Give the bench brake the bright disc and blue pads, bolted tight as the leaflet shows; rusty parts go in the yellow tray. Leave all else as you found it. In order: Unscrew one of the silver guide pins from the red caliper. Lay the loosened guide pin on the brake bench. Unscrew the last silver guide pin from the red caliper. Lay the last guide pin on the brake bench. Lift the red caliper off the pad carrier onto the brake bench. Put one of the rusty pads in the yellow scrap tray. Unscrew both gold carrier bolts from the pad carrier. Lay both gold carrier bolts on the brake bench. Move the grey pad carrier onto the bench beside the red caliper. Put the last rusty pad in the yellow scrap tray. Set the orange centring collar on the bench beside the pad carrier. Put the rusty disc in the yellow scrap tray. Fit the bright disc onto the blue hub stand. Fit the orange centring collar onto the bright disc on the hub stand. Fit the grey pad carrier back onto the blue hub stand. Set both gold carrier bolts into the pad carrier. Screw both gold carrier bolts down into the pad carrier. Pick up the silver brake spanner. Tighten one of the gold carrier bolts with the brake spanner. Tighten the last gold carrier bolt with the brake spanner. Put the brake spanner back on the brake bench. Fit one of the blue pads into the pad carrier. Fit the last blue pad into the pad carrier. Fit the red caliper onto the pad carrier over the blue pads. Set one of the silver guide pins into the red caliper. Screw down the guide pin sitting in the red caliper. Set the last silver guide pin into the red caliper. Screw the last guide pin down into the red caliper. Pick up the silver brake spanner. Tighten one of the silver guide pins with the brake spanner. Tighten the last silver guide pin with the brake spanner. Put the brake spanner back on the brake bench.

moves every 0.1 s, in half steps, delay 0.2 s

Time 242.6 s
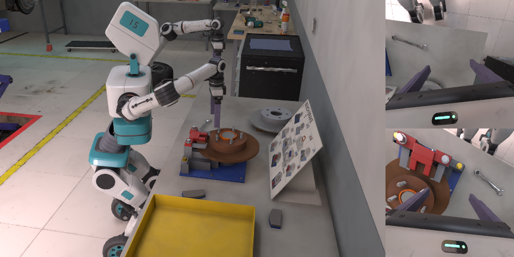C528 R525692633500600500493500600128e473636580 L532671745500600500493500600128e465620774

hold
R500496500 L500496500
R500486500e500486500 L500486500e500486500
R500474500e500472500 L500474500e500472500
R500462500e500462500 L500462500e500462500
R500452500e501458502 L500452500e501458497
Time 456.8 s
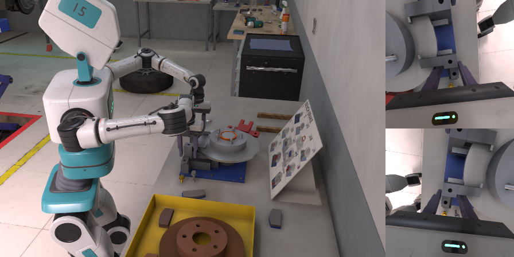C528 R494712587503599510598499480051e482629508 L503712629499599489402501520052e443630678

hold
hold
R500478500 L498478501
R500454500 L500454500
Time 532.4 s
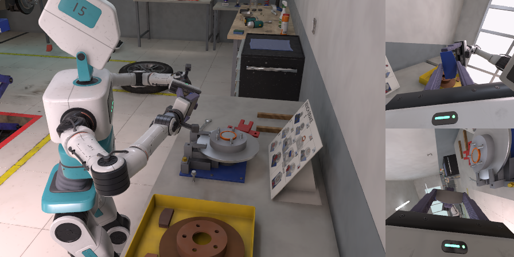C528 R497644570532518593462592496085e447632437 L495644571513501401409461488043e430659685

hold
hold
hold
hold
R495498487
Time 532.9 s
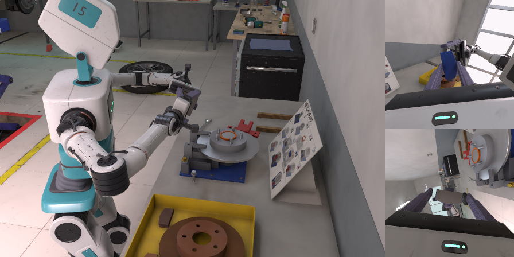C528 R497644569532518593462592496110e446632437 L495643571512500401409461488043e430659685

R489494472
R484492458
R485496456496498497490 L499500503
R489528472473492480500 L497500520
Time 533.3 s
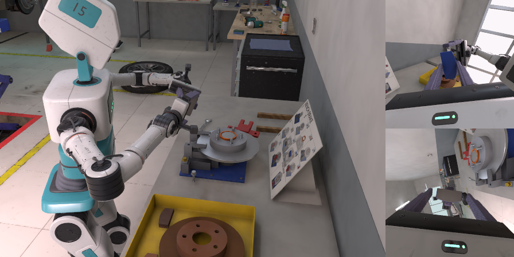C528 R496644565532518593462592496110e443634435 L495643571512500401409461488043e430659685

R495562491450486463480 L497504536505500497500
R500576500440480457500 L506534540529502491500
R501580497439474458484 L516566537554504482500
R502580495440470460500 L522580536568506479500e524432498
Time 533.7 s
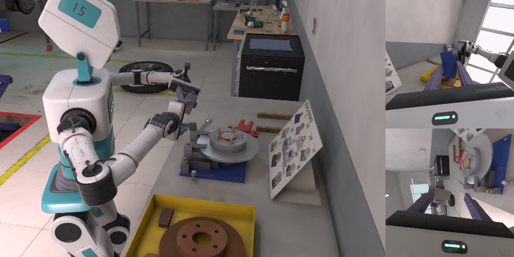C528 R494652560530535589481593470090e439635433 L494645576512505401408463487043e428658687

R502578495441466464490 L522582540571510480500e533434489
R499576494442460468500 L522580545569514481500e536440483
R500576491443456470490e555474547 L522578545568516483500
R498574492444452473500e557470553 L522576545568520486500
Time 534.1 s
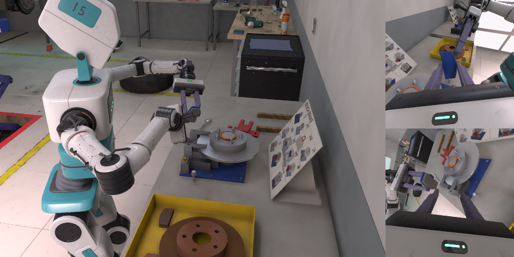C528 R494669559525564573518571432069e449632439 L499662584510551415403487480043e432645687

R498572492446450477491 L520574546567522489500
R498574492447446481500 L520574549568526490500
R498572492448442485490 L519570551567528493500
R497572490451440490500 L518564549563526498500
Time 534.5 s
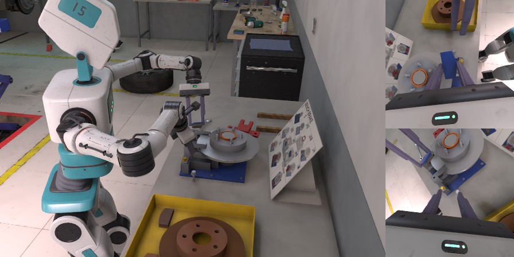C528 R494684558517583552552537423050e461627450 L503677593506583444400502492043e442634679

R497568490452440496491 L517556543557524501500
R497566490454440500500e543494583 L513540532542520502500
R497560490461444503496 L506526519526514502500
R499544494471458505500 L503510510512506500500
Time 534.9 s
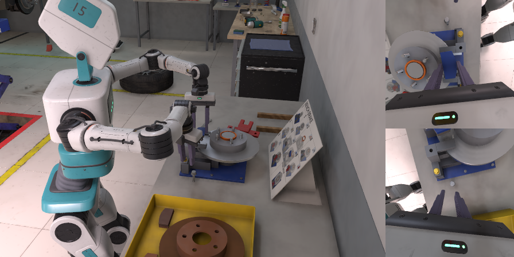C528 R493701555505598519587505452031e473625467 L507693605501600492401502515043e453629665

R498528496481472503500 L501502502
R499512498492486502500
hold
hold
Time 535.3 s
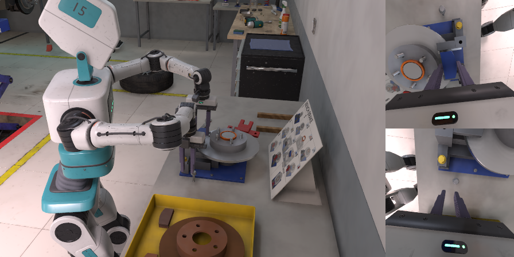C528 R493710554500600500598500478027e479626481 L508695607500600500402500520043e456628661

hold
R500500500
L499506498496500500500
L501522497489500501500
L502530499489500501500
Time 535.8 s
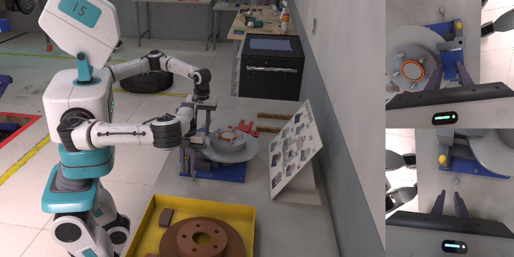C528 R493710554500600500598501479027e479626482 L508696607500600500402500519043e456628661

L502526499494500501500
L502514499
L499504503
L500500504502500499500
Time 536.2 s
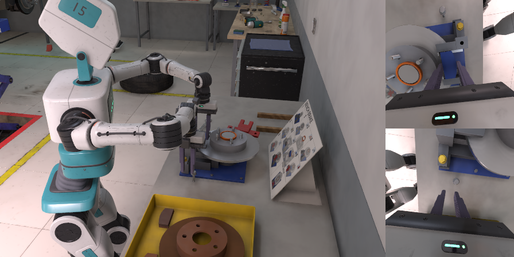C528 R493710554500600500598501478027e479626482 L508701606499600494402500519043e455632663

L501500502504500500500
L502502499506500499500
L502502499506500499500
L502502499506500499500
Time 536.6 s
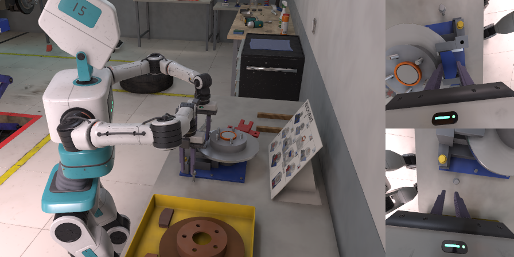C528 R493710554500600500598501478027e479626482 L508702607499600496402500519043e455632663

L505500497
L505500497
hold
L500500500498502501510
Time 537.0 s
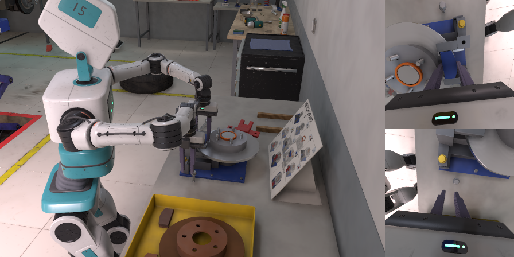C528 R493710554500600500598501478027e479626482 L509702607500600500402500519043e457632661

L500500500498502501504
hold
hold
hold
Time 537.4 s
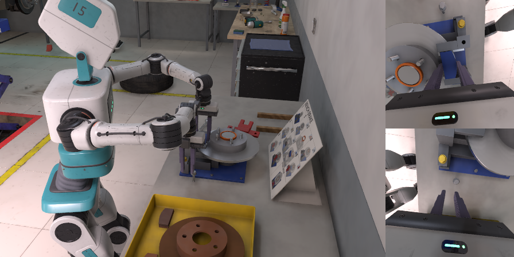C528 R493710554500600500598501478027e479626482 L509702607499600499402500520044e457632660

hold
L502500499
hold
hold
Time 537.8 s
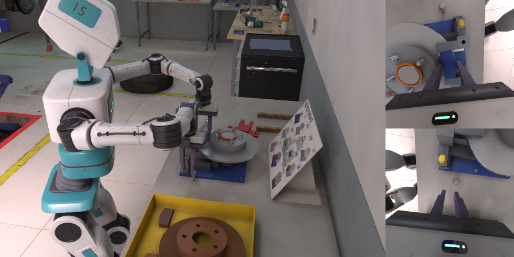C528 R493710554500600500598501478027e479626482 L509702607499600499402500520047e457632661

R484496520500494500500 L500486500
R464492547500486500500 L497472499
R443486575499478498500 L489454501
R428484594500470500500 L478448514502498499506
R421482602500468500500 L474466564506496499500
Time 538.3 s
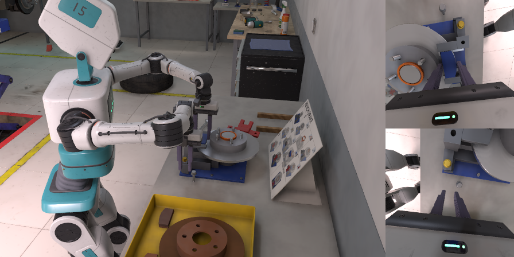C528 R489709559500600500599501483027e480626486 L509699606499600499402500520047e456631661

R421482602500468500500e499486603 L474490615513494500511
R425482600500470500500 L474500640516492500500
R430484593501472502500 L472498641516492500517
R446488568503480501500 L472500641516492500500e439492559
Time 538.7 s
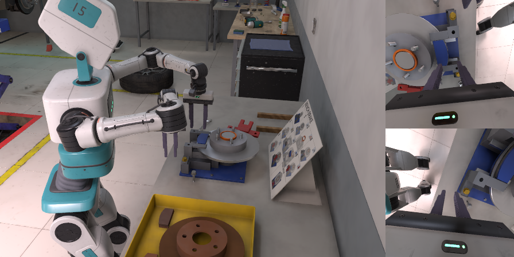C528 R473705580500600500600500506027e481624507 L504692620500600504401500517047e450627669

R467492543502488499500 L474500640518492499506e439494551
R486496521502494499500 L473498638518492499500
L473498638518492499506
L474498640517492498500
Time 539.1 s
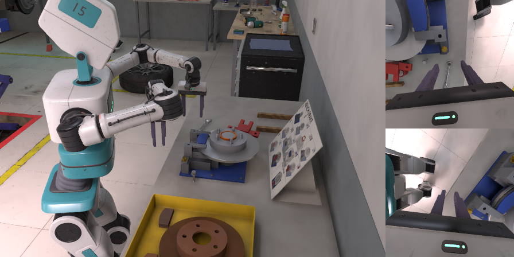C528 R461702595500600500598500522027e478623523 L498692651500599516401499511070e436626683

L474500640517492498506
L474500637515492499500
L476498627515492499500
L481498595512494498500
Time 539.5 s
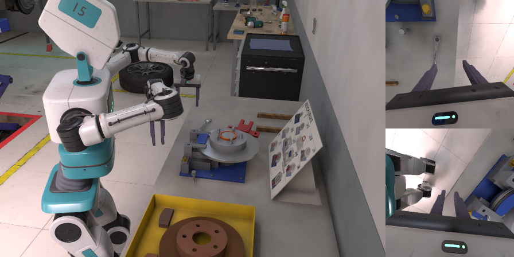C528 R461702596500600500597500523027e478623524 L492692681501596528400499505082e422628692

L489498559509498500500e477498508
L495498528504500500500
L500498509
hold
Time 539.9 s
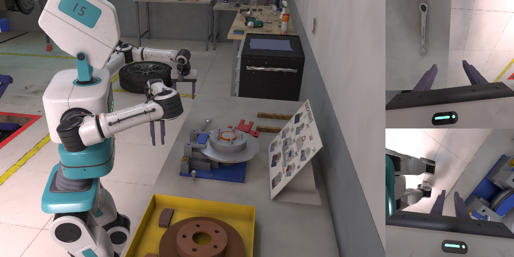C528 R461702596500600500597500523027e478623524 L488692701500594535400500501082e414630695

hold
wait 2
L501502497
hold
hold
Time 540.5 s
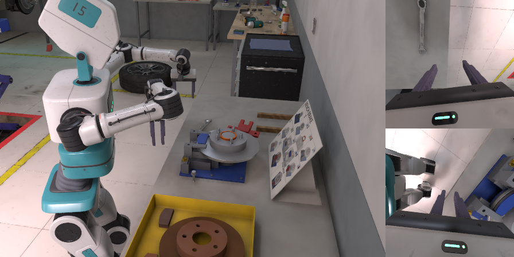C528 R461702596500600500597500523027e478623524 L487691704500593536400500501082e414630695

hold
B501500496
B505500486
B511500470
L505500497 B516499455
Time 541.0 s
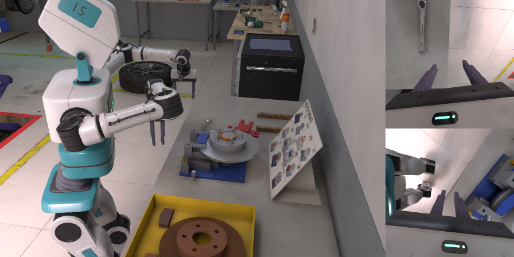C528 R461702596500600500597500523027e478623524 L488692703501593536400500501082e415630695

R503500496 B520499444
L503500496 B522499436
L502500499 B524499431
B524498430
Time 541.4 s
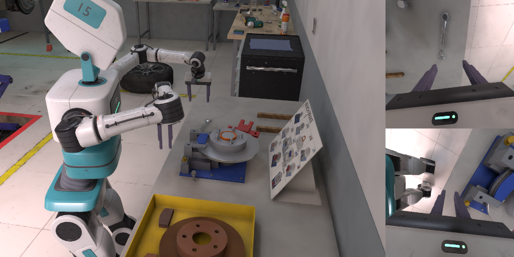C528 R471702587500600500599500510027e479623513 L512692689505593535401500514082e438630691

B523498434
B520499441
B516499452
R499500503 L497500504 B512499465
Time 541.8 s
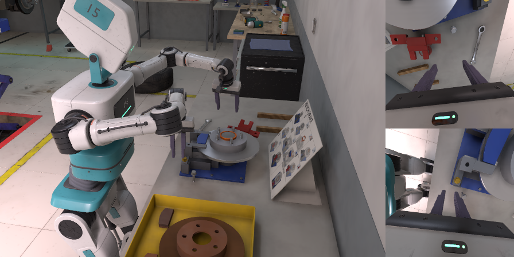C528 R484702570500600500600500492027e477623494 L543692664511593534405500532082e474630677

B507500481
hold
L498500505
hold
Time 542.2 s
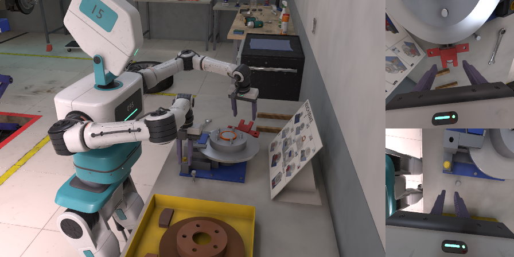C528 R491702557500600501598500478027e475623485 L562692642516593533410500544082e492630667

R500500500
hold
hold
hold
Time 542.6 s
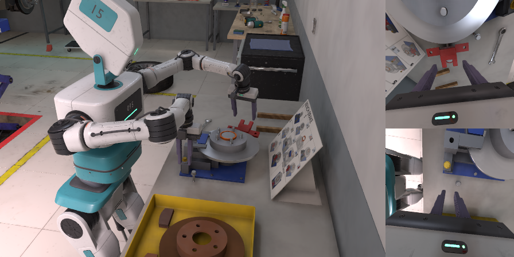C528 R490702558500600500598500478027e475623485 L561692643516593532410500544082e492630667

R518514508 L499528498
R536530517 L496554497
R542536523 L497542499
R538532520 L500514500
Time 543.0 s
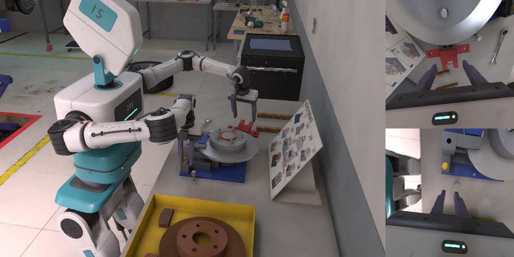C528 R493704559500600500598500478027e475624486 L561696642516593532410500544082e492630667

R524520510
hold
R503500501
hold
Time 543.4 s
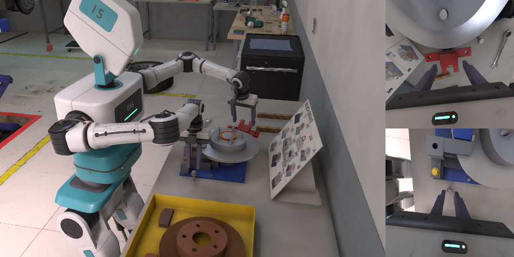C528 R499710562500600500598500478027e477629492 L561699642516593532410500544082e492632667

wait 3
R498498501
L499498503
hold
L500500500
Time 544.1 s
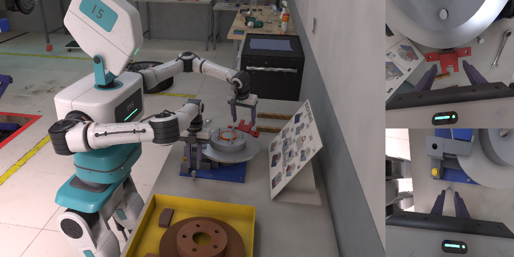C528 R500710563500600500598500478027e477628492 L561699642516593532410500544082e492632667

hold
L502508499
L505520502
L507532505
L508540511
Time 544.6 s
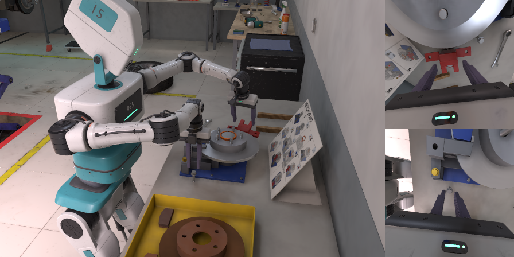C528 R500710563500600500598500478027e477628492 L561700642516593532410500544082e492632668

L506534511
L503516505
hold
hold
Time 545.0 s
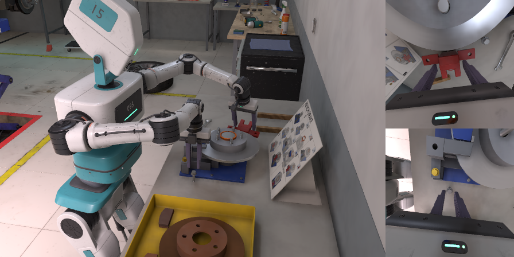C528 R500710563500600500598500478027e477628492 L563707644516593532410500544082e492634667

L500500500502500499460
L500500500502500499460
L500500500500500500460
L500500500500500500460
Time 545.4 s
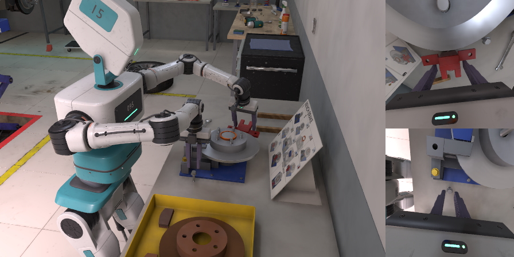C528 R500710563500600500598500478027e477628492 L563707644516593533410500544082e492634667

L500500500500500500490
L500500500500500500490
L500500500500500500490
hold
hold
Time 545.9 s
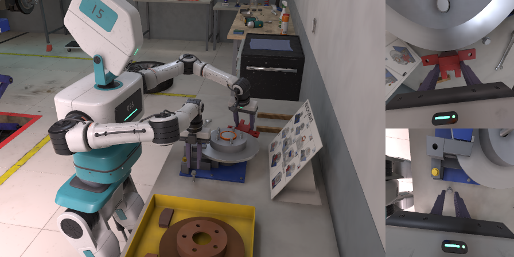C528 R500710563500600500598500478027e477628492 L563707644516593533410500544064e492634667

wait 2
R505498477500504500500 L505490509488500507500
R512496448500510500500 L511482519475500513500
R522494415500516500500 L512474523469500515500
R526494393500518500500 L511468521473500513500
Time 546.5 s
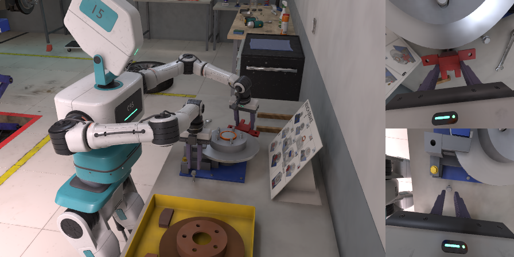C528 R500710561500600500597500477027e477628490 L563707645514594530410500545064e492634667

R526492381500520500500 L512460518476500511500
R525492379500520500500 L510448515478500510500
R528492380500520500500 L507448508487500505500
R529492382500520500500 L503456501496500500500
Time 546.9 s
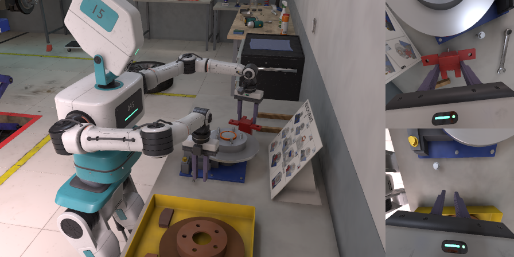C528 R506708539500600500593500465027e473627472 L566703650502600507410499545064e492634668

R526494385498520501500 L499472498
R522494394498518501500
R517494422500512500500
R511496453499508498500
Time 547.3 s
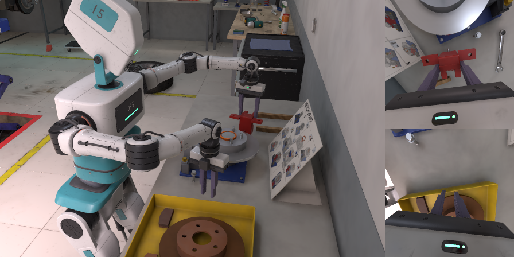C528 R513707511500600501586500449027e465627456 L567696651500600501411500545064e493632666

R504498477
hold
hold
hold
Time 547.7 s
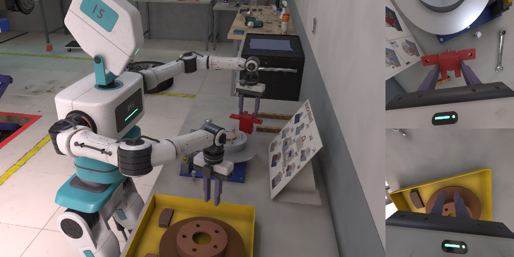C528 R515706502501600500583500445027e461627450 L567697652500600501410499545064e493632666

hold
L496488497
L495486496
hold
hold
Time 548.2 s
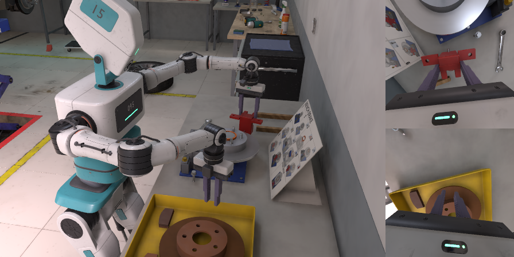C528 R515706502501600500583500445027e461627450 L567697652500600501410499545064e493632666

hold
B499500501
B495500509
R497500499 B487500524
R496498502500500500500 L494488506 B478499541
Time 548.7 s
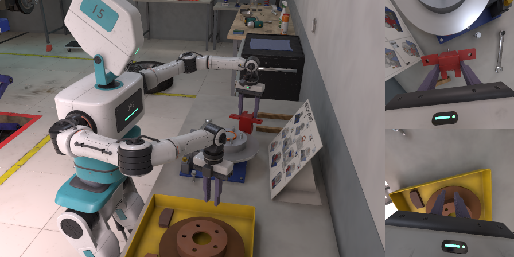C528 R515706502501600500584500445027e461627450 L566696651500600501410499544064e493632667

B470498554
R496496502 L491488505 B466498563
B464498566
B465498564
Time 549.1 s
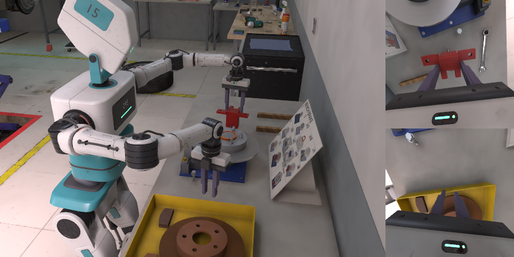C528 R513706517500600500589500455027e464627459 L547696671500600501406500534064e472632678

R499500498 B469498557
B476499546
B484499532
R500502496 L506490494 B493500515
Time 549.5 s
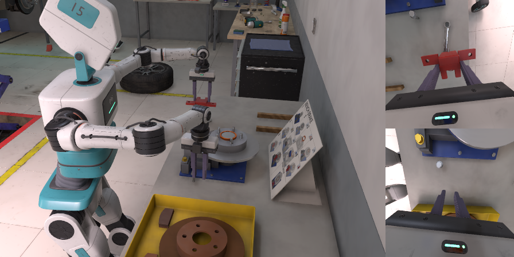C528 R504706541500600500596500473027e468627476 L507696700500600501401500515064e432632692

L507488492
L507488492
R501500497
hold
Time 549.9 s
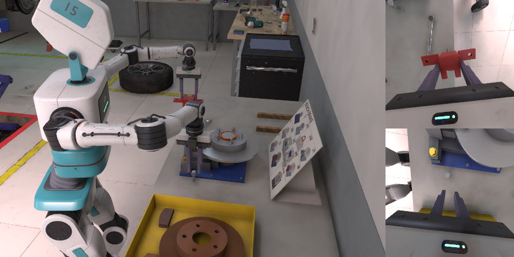C528 R500706548500600500598500478027e468627481 L494696706500600501400500510064e420632694

hold
hold
hold
L492488473500512500500
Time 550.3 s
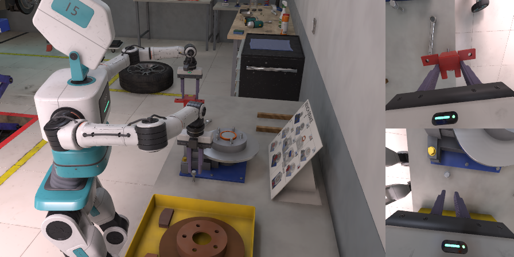C528 R501706548500600500598500478027e468627480 L495696706500600501400499510064e421632694

L485488444500528500500
L479488411498544501500
L474488394498552501500
L471488384498558501500
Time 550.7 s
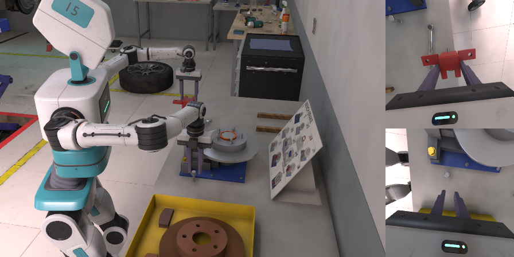C528 R501706548500600500598500478027e468627480 L494696700500600501402499520064e419633695

L469488385498558501500
L469490385496558502500
L471490384497558504500e517492493
L471488384499558503500e527486487
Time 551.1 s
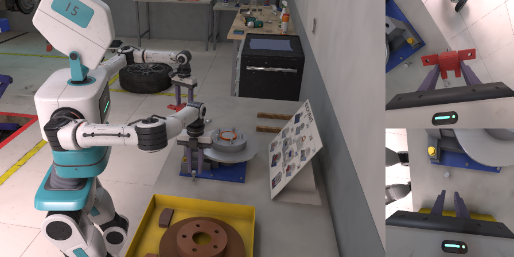C528 R501706548500600500598500478027e468627480 L487696673500600501422499562064e416633696

L471488384498558501500e533488485
L472490386498558501500e540492481
L474490385498558501500e551488472
L481494385498558501500e563488461
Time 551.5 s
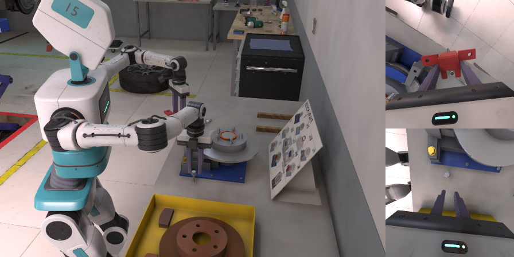C528 R501706548500600500598500478027e468627481 L482696652499600501451499587064e421632694

L491496384498558501500e572490452
L504500386498558501500e578494442
L517502393498554501500e577494433
L531500428498532501500e555494447
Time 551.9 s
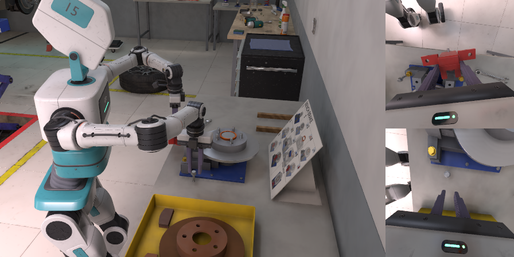C528 R501706548500600500598500478027e468627481 L478697623499600501500499600064e434630686

L540498469500510500500e534498463
L540496494e520500478
L533494498e514498483
L519490497e507498492
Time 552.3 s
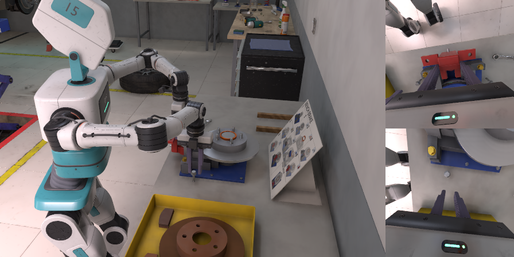C528 R501706548500600500598500478027e468627480 L484699610498600500520500598064e447630675

Le503496496
hold
L498490501
hold
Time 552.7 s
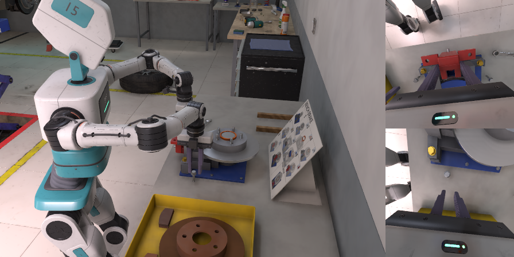C528 R501706548500600500598500478027e468627481 L489699610499600500520500598064e449630673

hold
L500490500
L501490502
hold
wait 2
